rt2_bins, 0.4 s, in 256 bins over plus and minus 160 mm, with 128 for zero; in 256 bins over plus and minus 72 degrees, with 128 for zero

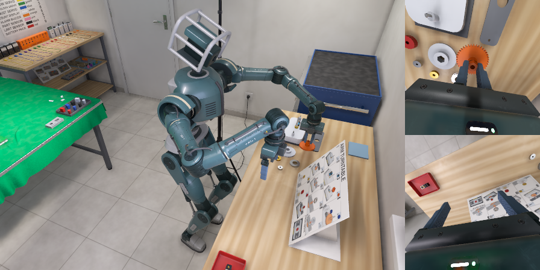R 487 -252 316, 0 0 -100, 0 100 0, 110. L 545 264 91, 0 1 -100, 100 5 0, 19. Base. Camera 669 -992 1037, -42 67 -61, 86 51 -3

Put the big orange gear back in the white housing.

0 128 128 128 128 128 128 0 93 183 168 128 129 128 255 128 128 128
